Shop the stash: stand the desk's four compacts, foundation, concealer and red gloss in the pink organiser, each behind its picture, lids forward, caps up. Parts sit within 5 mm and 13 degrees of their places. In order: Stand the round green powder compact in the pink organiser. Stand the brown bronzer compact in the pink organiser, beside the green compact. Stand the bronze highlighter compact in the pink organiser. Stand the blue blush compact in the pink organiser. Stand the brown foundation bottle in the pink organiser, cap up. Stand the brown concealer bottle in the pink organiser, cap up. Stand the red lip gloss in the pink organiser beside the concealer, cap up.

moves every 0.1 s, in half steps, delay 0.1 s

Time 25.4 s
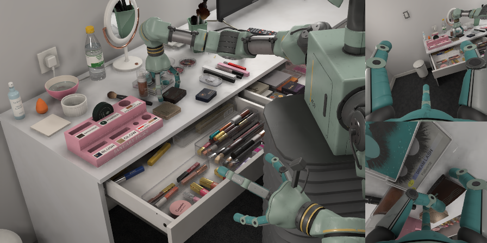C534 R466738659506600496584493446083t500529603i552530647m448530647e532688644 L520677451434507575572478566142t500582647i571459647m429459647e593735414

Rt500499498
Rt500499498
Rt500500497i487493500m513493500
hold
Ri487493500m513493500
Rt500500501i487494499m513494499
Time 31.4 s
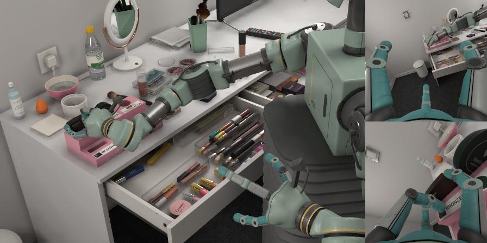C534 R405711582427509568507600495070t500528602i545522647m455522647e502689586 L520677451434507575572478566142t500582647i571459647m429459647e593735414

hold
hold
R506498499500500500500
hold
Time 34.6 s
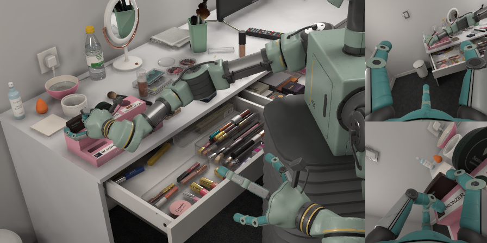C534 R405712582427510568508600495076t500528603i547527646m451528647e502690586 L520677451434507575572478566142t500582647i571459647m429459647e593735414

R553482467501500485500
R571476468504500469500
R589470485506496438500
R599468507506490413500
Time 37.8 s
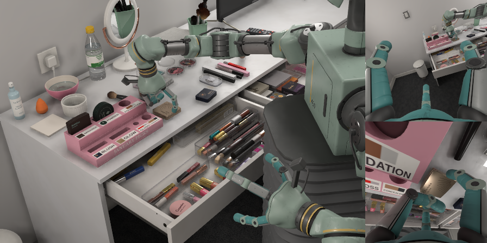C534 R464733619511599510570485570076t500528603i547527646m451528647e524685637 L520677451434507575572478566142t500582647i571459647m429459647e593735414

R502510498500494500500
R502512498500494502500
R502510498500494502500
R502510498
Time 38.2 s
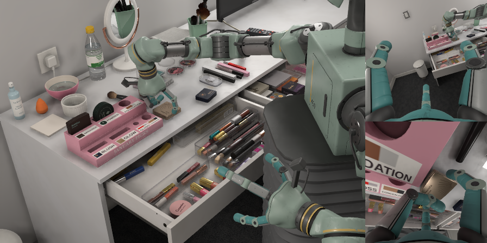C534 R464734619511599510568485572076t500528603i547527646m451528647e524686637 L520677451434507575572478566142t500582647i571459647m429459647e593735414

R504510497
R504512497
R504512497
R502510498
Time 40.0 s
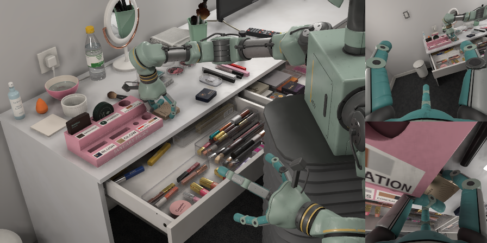C534 R463738619510599511567485573065t500528603i542521647m459521647e525689636 L520677451434507575572478566142t500582647i571459647m429459647e593735414

hold
R503484495
R501466496500502502500
R501434494506510509500
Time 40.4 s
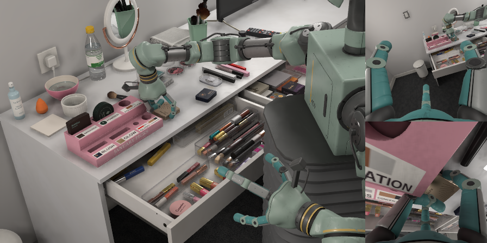C534 R463738619510599511566485573065t500528603i542521647m459521647e525689636 L520677451434507575572478566142t500582647i571459647m429459647e593735414

R498408488514520520500
R492380479525538536500
R486366468532552551500
R478366457535564565500
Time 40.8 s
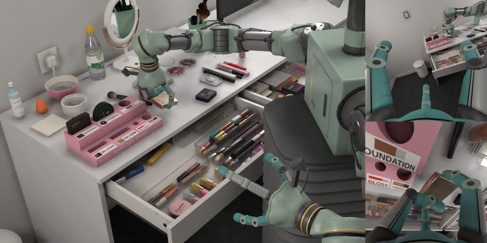C534 R462723618499598519577488562065t500528603i542521647m459521647e524681639 L520677451434507575572478566142t500582647i571459647m429459647e593735414

R471378446533568575500
R464402440528566582500
R458424433521562588500
R454450429513558591500
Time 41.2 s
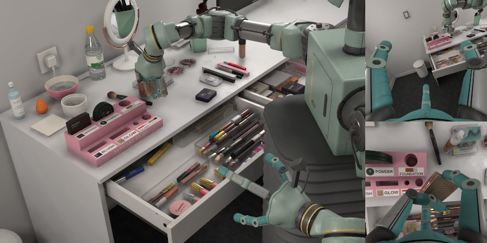C534 R456703610471586543594518529065t500528603i542521647m459521647e520666637 L520677451434507575572478566142t500582647i571459647m429459647e593735414

R451470424508554596500e448488431
R450492422503548599500e449504424
R452510422500540604500e449530416
R455532425496532605500 L504500497
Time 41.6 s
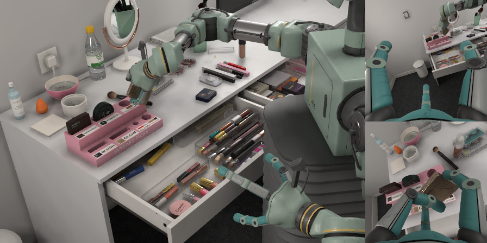C534 R446698599446559560576565505065t500528603i542521647m458521647e512661627 L520677451434507575572478566142t500582647i571459647m429459647e593735414

R458550431493524603500
R464564442491516591500
R473570454492510573500e492608438
R486562472495504546500e500580459
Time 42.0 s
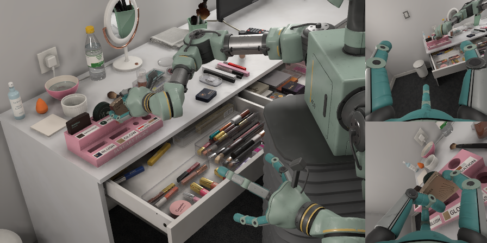C534 R437705588430525567529596494065t500528603i542521647m458521647e505673613 L520677451434507575572478566142t500582647i571459647m429459647e593735414

R497548486e501546475
R505526495
R506510497
hold
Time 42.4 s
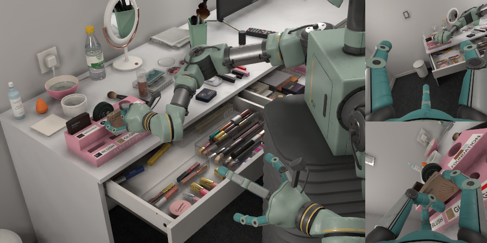C534 R435713586428516567514599492065t500528603i542521647m459521647e506685608 L520677452434507575572478566142t500582647i571459647m429459647e593735414

R506498497
hold
hold
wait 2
R508498498
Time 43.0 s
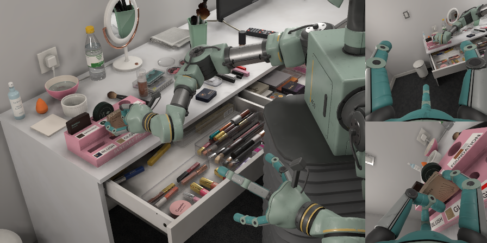C534 R435713586428516567514599492065t500528603i542521647m459521647e506685608 L520677451434507575572478566142t500582647i571459647m429459647e593735414

hold
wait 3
R507504497
R506508497
R506512497
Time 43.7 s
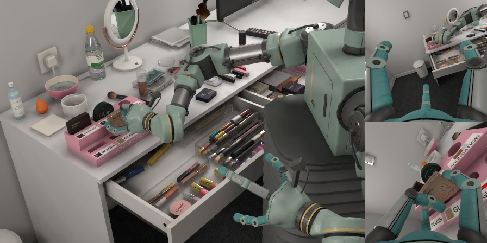C534 R435714586428516567514599492065t500528603i542521647m459521647e506685608 L520677451434507575572478566142t500582647i571459647m429459647e593735414

R504512497502500502500
R506512497
R506512497
R506512497
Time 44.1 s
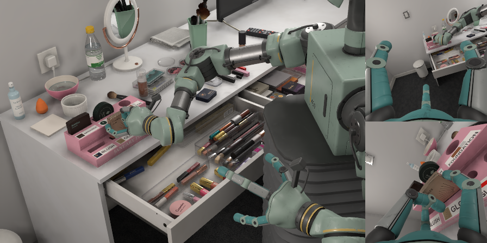C534 R435716586428515567514599493065t500528603i542521647m459521647e506686607 L520677451434507575572478566142t500582647i571459647m429459647e593735414

R506512497
R506512497
R506512497
R506512497
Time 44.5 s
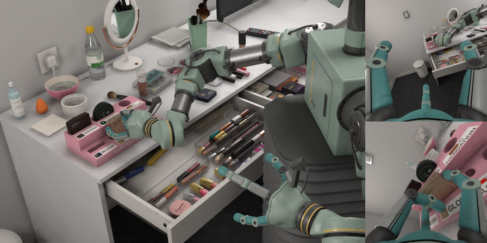C534 R435718586428515567514599493065t500528603i542521647m459521647e506687607 L520677451434507575572478566142t500582647i571459647m429459647e593735414

R506514497
R506514497
R506514497
R506510497
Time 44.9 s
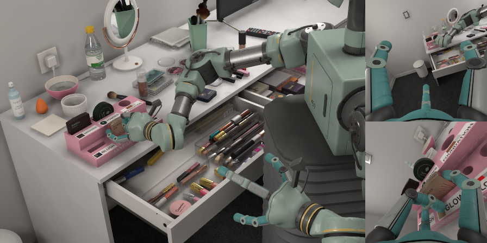C534 R435721586428515567514599493065t500528603i542521647m459521647e506688606 L520677451434507575572478566142t500582647i571459647m429459647e593735414

hold
R508504498
R506504499
R506498499
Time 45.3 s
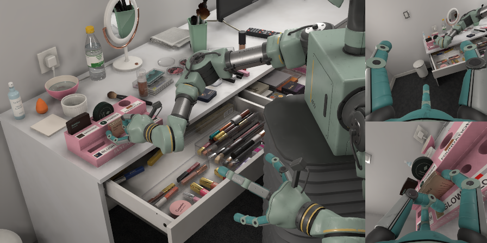C534 R435722586428515567514599493064t500528603i542519647m459519647e506689606 L520677451434507575572478566142t500582647i571459647m429459647e593735414

hold
hold
hold
hold
hold
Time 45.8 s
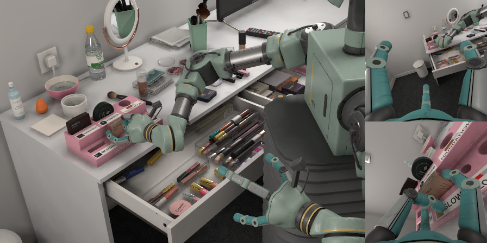C534 R435722586428515567514599493064t500528603i542519647m459519647e506689606 L520677452434507575572478566142t500582647i571459647m429459647e593735414

Ri507504500m493504500
Ri511506500m489507500
Ri513507500m487507500
Ri505504499m495504499
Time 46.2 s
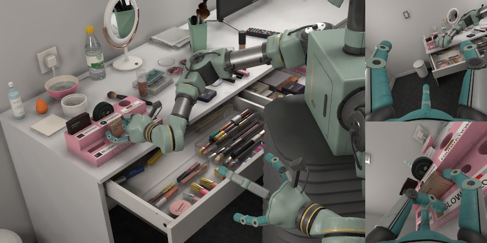C534 R435722586428515567514599493071t500528603i546522648m454522648e506689606 L520677451434507575572478566142t500582647i571459647m429459647e593735414

Ri497501499m503501499
Ri494500499m506500499
Ri495500500m505500500
Rt500500499i497500500
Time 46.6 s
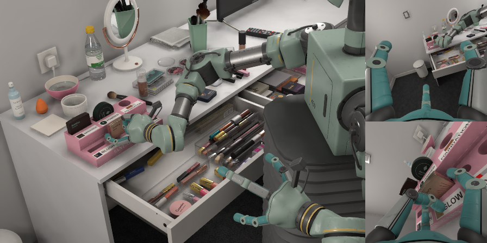C534 R435722586428515567514599493076t500528603i549526647m451525647e506689606 L520677451434507575572478566142t500582647i571459647m429459647e593735414

Rt500500498i498500500m502501500
hold
hold
R518492486
R532486477498502498500t500500501
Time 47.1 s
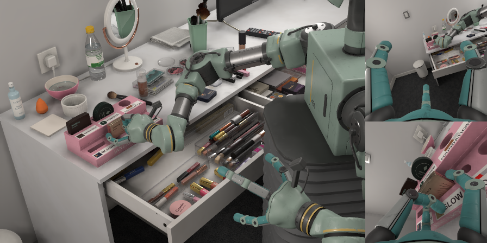C534 R435722586428515567514599493073t500528601i546526647m455526647e506689606 L520677451434507575572478566142t500582647i571459647m429459647e593735414

R555476479489502486500t500500502
R571466497476502470500
R584458543462500450500e526456593
R590456587451500438500e534388636
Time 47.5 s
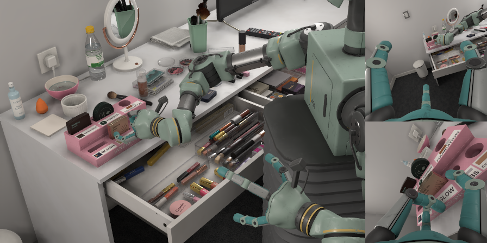C534 R443719584430528566524596485073t500528602i546526647m455526647e509693608 L520677451434507575572478566142t500582647i571459647m429459647e593735414

R599460621448500433500e558364664
R605468634449502435500
R608478638451500438500
R606484640453500444500
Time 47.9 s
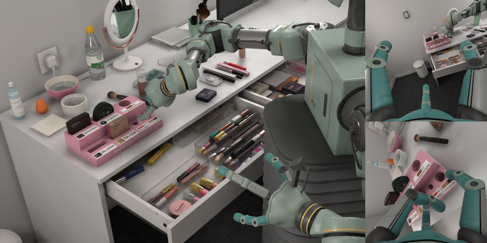C534 R458715604448568552556573460073t500528603i546526647m455526647e517675632 L520677452434507575572478566142t500582647i571459647m429459647e593734414

R605490641455498446500
R603498641453498446500e639488597
R601506642453496444500e629488577
R600516640450496442500
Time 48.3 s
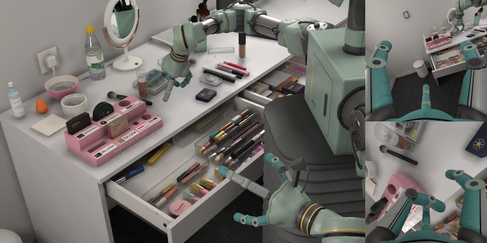C534 R476715627474592530575539446073t500528603i546526647m455526647e541669655 L520677452434507575572478566142t500582647i571459647m429459647e594735414

R595528634446496439500
R587542622443496438500
R567560593449496445500
R548574558459496459500
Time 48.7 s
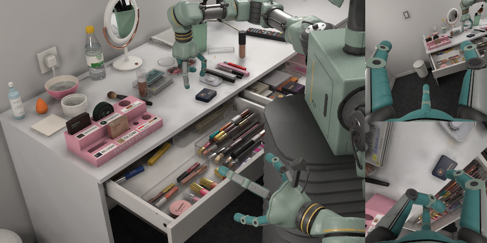C534 R493720649508600499581493442073t500528603i546526647m455526647e558666663 L520677452434507575572478566142t500582647i571459647m429459647e593735414

R528572527477498474500
R516558507
R508534498
R506516497
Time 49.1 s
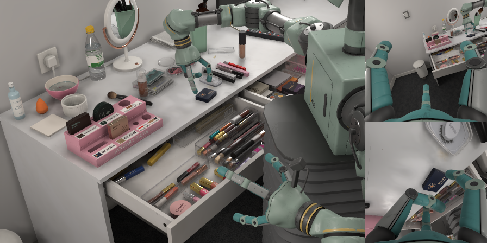C534 R497732654524596485579472446073t500528603i546526647m455526647e556670662 L520677452434507575572478566142t500582647i571459647m429459647e593735414

hold
hold
hold
hold
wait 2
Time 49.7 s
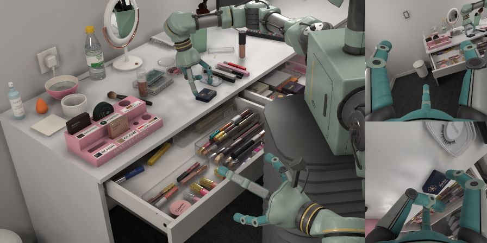C534 R498733654523596485579472446073t500528603i546526647m455526647e556671662 L520677452434507575572478566142t500582647i571459647m429459647e593735414

R501496496
hold
hold
hold
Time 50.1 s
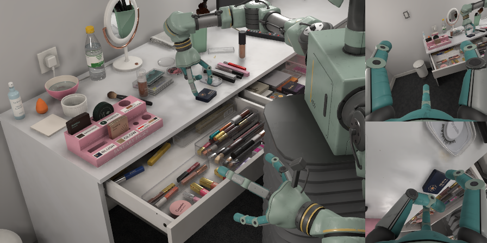C534 R498733654523596485579472446073t500528603i546526647m455526647e556671662 L520677452434507575572478566142t500582647i571459647m429459647e593735414

hold
R502502498
R502508500
R502512500500498500500
R502514500
R502512498
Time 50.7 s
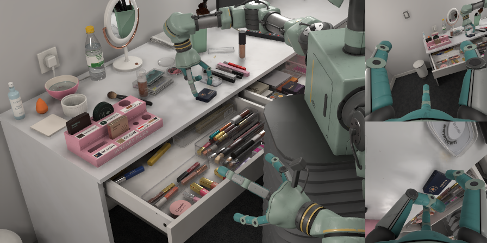C534 R497734654524596485579472446073t500528603i546526647m455526647e556671662 L520677451434507575572478566142t500582647i571459647m429459647e593735414

R504512497500498502500
R504512497
R504512499
R504514497
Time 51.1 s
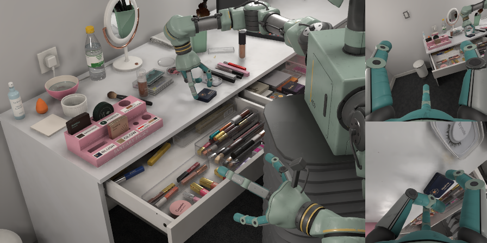C534 R497737654523596486580473447073t500528603i546526647m455526647e556672662 L520677452434507575572478566142t500582647i571459647m429459647e593735414

R502512498
R502508498500500500500
hold
hold
